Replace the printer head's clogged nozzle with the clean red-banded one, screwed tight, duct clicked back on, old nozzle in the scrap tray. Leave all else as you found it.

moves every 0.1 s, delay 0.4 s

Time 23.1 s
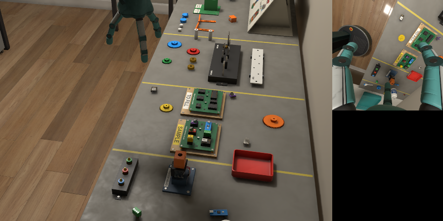C537 R475646518500600500597500476148t500416653i573542653m427542653e437577480

hold
Rt500506500i495497500m505497500
Rt500512500i490494500m510494500e504485502
Rt500511500i490494500m510494500
Rt500509500i491495500m509495500
Rt500506500i491495500m509495500
Rt500505500i491495500m509495500
Rt500505500i491495500m509495500
Rt500507500i491495500m509495500
Rt500508500i491495500m509495500
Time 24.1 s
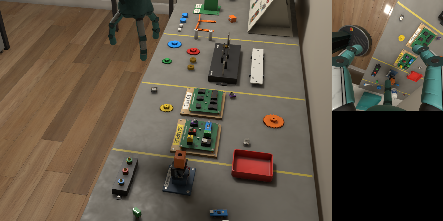C537 R475646518500600500597500476126t500428653i562536653m438536653e438574480

Rt500508500i490494500m510494500
Rt500508500i490494500m510494500
Rt500508500i490494500m510494500
Rt500508500i491495500m509495500
Rt500508500i495497500m505497500
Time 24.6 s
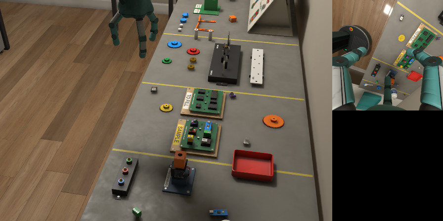C537 R475646518500600500597500476099t500439653i548528653m452528653e438574480

Rt500511500i497498500m503498500
Rt500501499i497498499m503498499
Rt500512498i483490495m517490495
Rt500503500i499500500m501500500
Rt500504501
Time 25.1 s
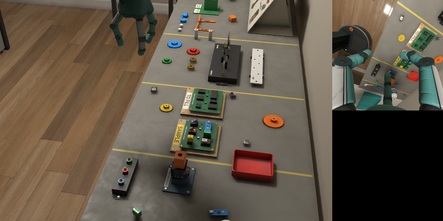C537 R475646518500600500597500476070t500451653i535520653m465520653e438574480

Rt500500501
Rt500501500
hold
hold
R500499500
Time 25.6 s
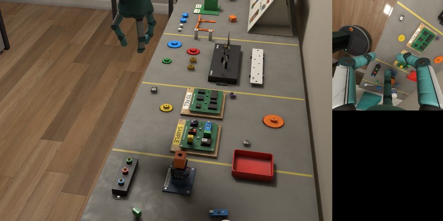C537 R475646518500600500597500476055t500460653i529517652m471517652e438574480

R500494500e501490500
R500485500e501482500
R500478500e501476500
R499476499e501474500
R499477499e500476500
R500482499e499484500
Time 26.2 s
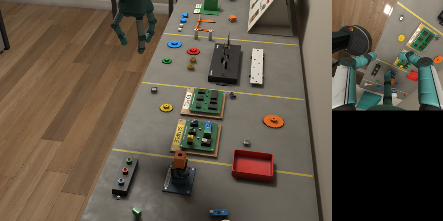C537 R476644518500600500597500476060t500461653i533519653m467519653e438572480

R500491500
hold
R500500500
hold
hold
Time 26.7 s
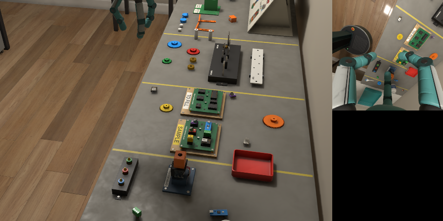C537 R475633518500600500597500476060t500461653i533519653m467519653e438560480

hold
B506500500
B518500500
B534500500
B546500501
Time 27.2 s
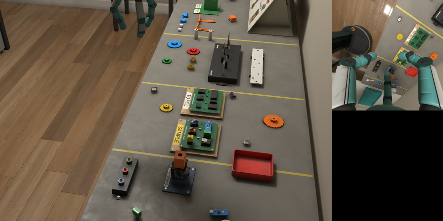C537 R476633518500600500597500476060t500461653i533519653m467519653e438559480

B553500501
B555500501
B551500500
B540500500
B525500500
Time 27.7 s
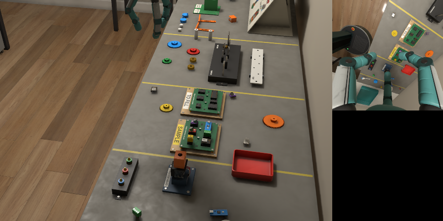C537 R490633515500600500597500476060t500461653i533519653m467519653e450559477

hold
hold
hold
hold
hold
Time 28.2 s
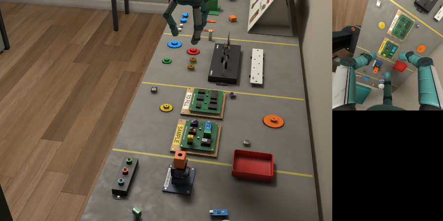C537 R512633509499600500597501476060t500461653i533519653m467519653e473559472

hold
hold
hold
hold
hold
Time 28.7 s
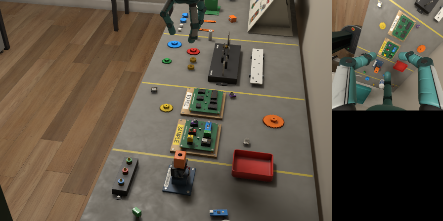C537 R510633510500600500597500476060t500461653i533519653m467519653e473559472

R502502498500501500500
R506508494500504499500
R510516489499508499500e500515490
R514521484499513498500e500526486
R515528478499516497500e501533482
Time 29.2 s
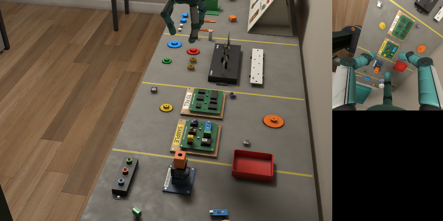C537 R510633510500600500597500476060t500461653i533519653m467519653e473559472

R516533472498520497500e497535478
R515537466498523497500
R514539462499526497500
R510541458499528497500
R503541456500529498500
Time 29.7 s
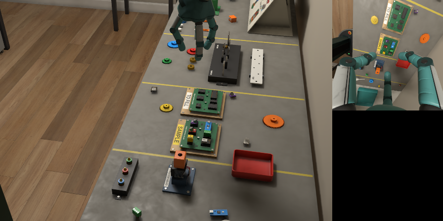C537 R517644501503600498589496455060t500461653i533519653m467519653e474569466

R497539455500530498500
R492535455501530499500
R487531458502529499500
R483527461502528500500
R481522466502526500500
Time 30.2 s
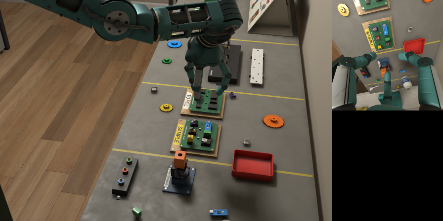C537 R521665479504600493556492417060t500461653i533519653m467519653e468593450

R481517471503523500500
R481513477503520500500
R483510482503517500500
R487507487502513500500
R491504491501508501500
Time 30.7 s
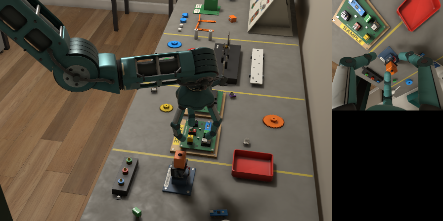C537 R513680458501600496507496400060t500461653i533519653m467519653e450614435

R495502495500504501500
R499501499500501500500
hold
R500500500
hold
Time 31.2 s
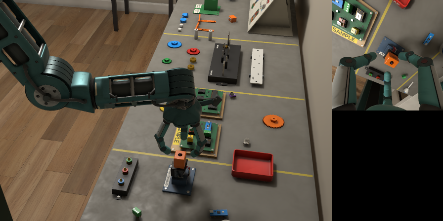C537 R505684450500600500482500402060t500461653i533519653m467519653e437622429

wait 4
R500504500500501500500t500505500i496497500m504497500
R499509500t500510500i491495500m509495500
R499513500500501500500t500512500i489494500m511494500
R500515500t500512500i489494500m511494500
R500512500t500504499i498499499m502499499
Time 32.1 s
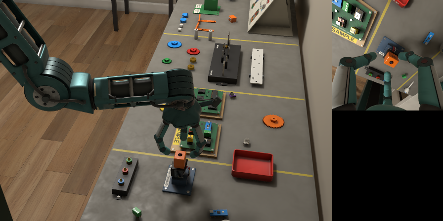C537 R505684450500600500482500402060t500461653i533519653m467519653e436622429

R500508500t500511496i486492494m514492494
R500504500t500523489i471483482m529483482
Rt500533480i459476467m541476467
Rt500527481i458476463m542476463
Rt500520485
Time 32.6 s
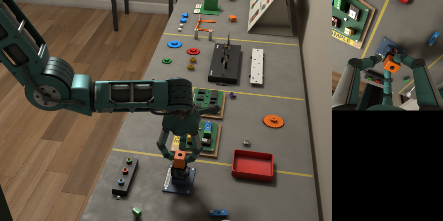C537 R505690450500600500480500402033t500476652i522513653m478512653e437622429

Rt500519487
Ri459477464m541477464
hold
hold
R500498500
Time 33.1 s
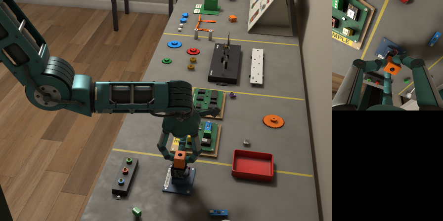C537 R505691450500600500480500402019t500491646i519511651m481511651e437622429

R500497500
R500494500t500518488i459477465m541477465
R500489500
R500483500
R499480500t500517488i459478465m541478465
R499478498500502500500t500513491i460479467m540479467
R500479493500504501500t500512492i461479468m539479468
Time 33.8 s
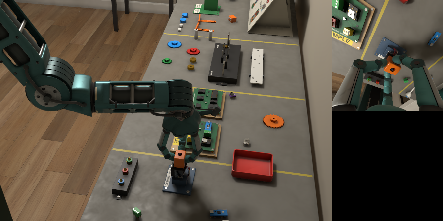C537 R505690450500600500481500402018t500491646i519511651m481511651e437622429

R499487481500509501500i461479468m539480468
R497497469500514500500t500511493i460479468m540480468
R495512462500520500500i460480468m540480468
R495525460500524500500i461480469m539480469
R495536463500525500500t500511493i461481470m539481470
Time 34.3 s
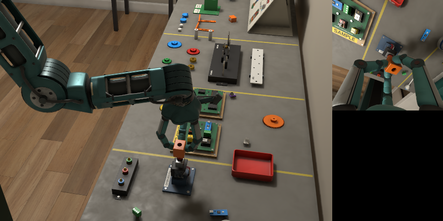C537 R505680448500600500476500403017t500493645i519511651m481511651e435622429

R497540468499523500500i461481470m539481470
R497538476499519500500t500510494i461481470m539482470
R498532484499513499500i461482470m539482470
R499522491499507499500i462482471m538482471
R500512497t500509494i462483471m538483471
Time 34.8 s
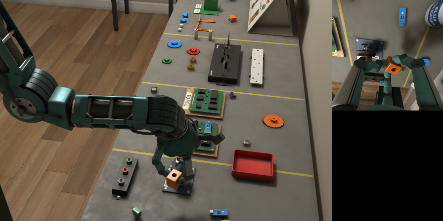C537 R502691429500600501440500420017t500493645i519511651m481511651e428625424

Rt500509495i462483472m538483472
R500501501500500500500t500508495i462483472m538483472
Ri462483471m538483471
R500500500t500508495i462483472m538484472
Rt500507496i463484473m537484473
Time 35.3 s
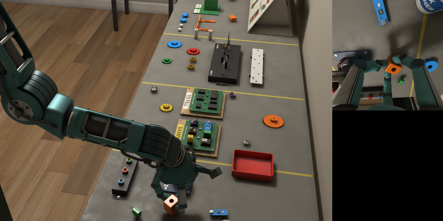C537 R501704422500600500427500431017t500493645i519511651m481511651e427625422

R500503500i463484473m537484473
R500506500i462484472m538484472
R500507500i462484473m538484473
R500507500i463484473m537484473
Rt500506496i463484473m537484473
R500502500i463485473m537485473
Ri463485473m537485473
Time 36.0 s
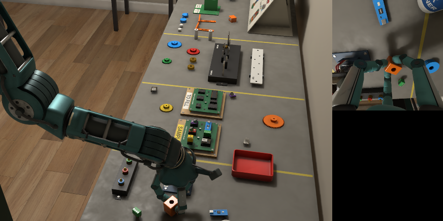C537 R501705422500600500427500431018t500492646i519511651m481511651e428625422

Ri462484472m538484472
Rt500505497i470486480m530486480
Rt500502499i488495495m512495495
R499500500t500499500i500500501m500500501
Rt500499500i501500500m499500500
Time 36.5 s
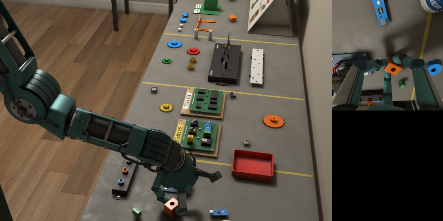C537 R502707422500600500427500431018t500492646i519511651m481511651e429625422

Rt500498500i501501500m499501500
Rt500498500i501501499m499501499
Rt500492502i504502500m496502500
Rt500488504i505503500m495503500
Rt500487505
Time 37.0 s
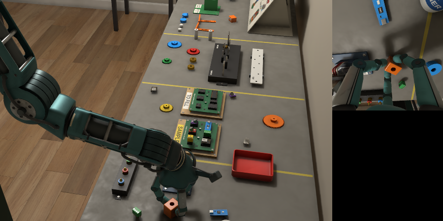C537 R502707422500600500427500431023t500490646i521512652m479512652e429625422

Rt500490504i501501501m499501501
Rt500493502
Rt500496501
hold
hold
R500499500t500499500
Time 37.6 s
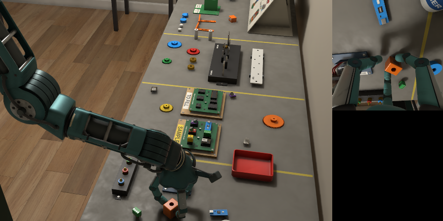C537 R501707422500600500427500431040t500475651i526515652m474515652e429625422

R500496500
R500491500
R500484501
R500478503500502500500
R501471508500506500500
R502466516500510500500
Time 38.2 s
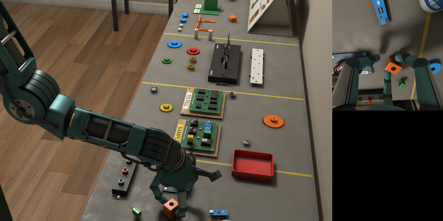C537 R501705422500600500427500431042t500471652i525515653m475515653e428625422

R503464525500514501500
R503465533500518501500
R504475539500519500500
R504487540500517500500
R503501532500512501500
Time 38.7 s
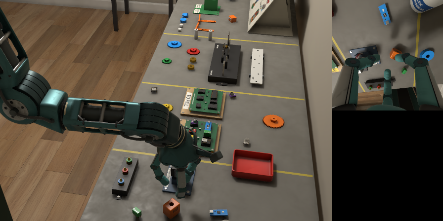C537 R502691427500600500420500439042t500471652i525515653m475515653e423626424

R503510522500508500500
R501515511501504500500
R500515503
R500511499
R500507499
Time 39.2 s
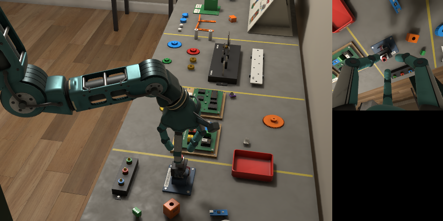C537 R504683446499600499407499464042t500471652i525515653m475515653e423626430

hold
hold
hold
R499500500
hold
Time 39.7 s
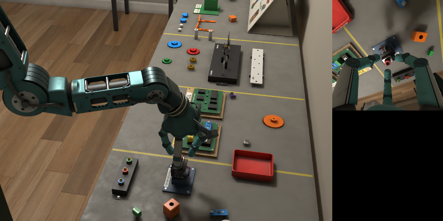C537 R504689447499600500406499466042t500471652i525515653m475515653e423626431

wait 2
Rt500505500i495497500m505497500
R500500500499499500500t500510500i490494500m510494500
Rt500511500i489494500m511494500
R500500500500499500500t500511501i490494500m510494500
Rt500504499i493496497m507496497
Rt500517492i479488487m521488487
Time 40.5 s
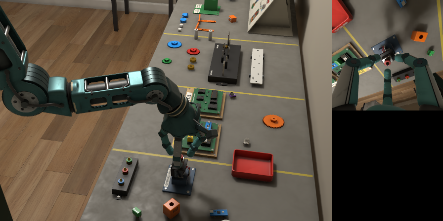C537 R504689447499600500406499466037t500473652i523513653m477513653e423626431

Rt500505498i494497498m505497498
Rt500514494i484491491m515491491
Rt500524486i471483478m528484479
Rt500531480i465479468m535480469
Rt500528482i468481472m532481473
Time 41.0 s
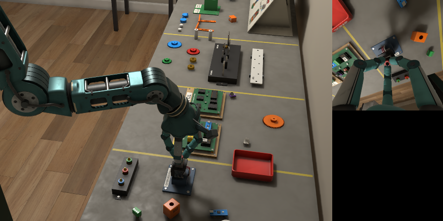C537 R504689447499600499406499465011t500485651i512507651m489506651e423626431

Rt500526484i470483476m529483477
Rt500524485i472484478m527484479
R501499500500499500500t500523487i474484480m525485481
R501499500500491500500t500522487i475485481m524486482
R501499500500481500500t500521488i475485482m524486483
R500500500500469500500i476485482m523486483
R500500500500459500500i476486483m523486484
R500500500500450501500t500520489i477486483m522487484
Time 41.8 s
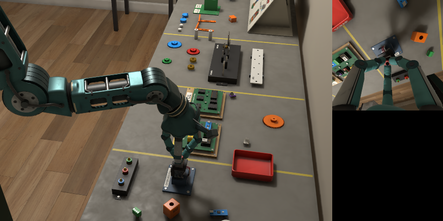C537 R504689447499600499407499462010t500486652i511506652m490506651e423626431

R500500500500444501500t500519489
R500500500500441500500i478486484m522487485
R500500500501441500500i478486484m521487485
R500500500500442501500
R500500500500442501500
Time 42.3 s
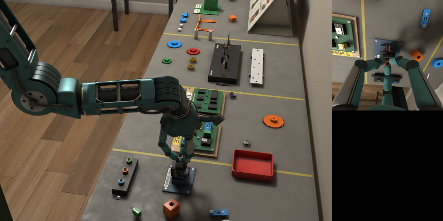C537 R504689447499600498454498411010t500486652i511506652m489506651e430624429

R500500501500442500500
R500499501500442500500
R500499501500442501500
R500499501500441501500i478486484m522487485
R499499501500441500500i478486484
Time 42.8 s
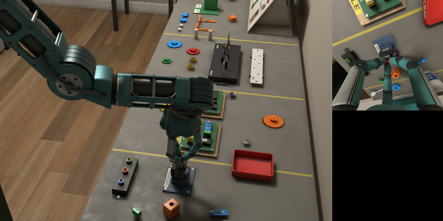C537 R504689447501600499558499418010t500486652i511506652m489506651e449615429

R499499501500442500500i478486484
R499499501499442500500i478486484
R499500500499442500500i478486484m522487485
R499500500500441500500i478486484m521487485
R499499500500441499500i478486484m521487485
